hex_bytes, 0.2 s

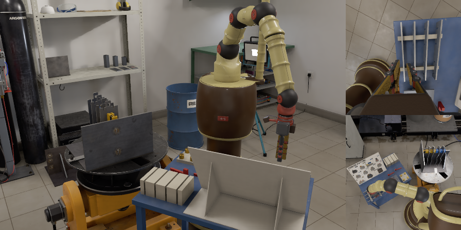R 483 688 1316, -1 100 0, -46 0 -89, 21. Base. Camera 1439, 0 34 94, 100 1 0

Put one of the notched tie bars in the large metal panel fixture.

8D47FE8AD8097FE7E6D74800800800
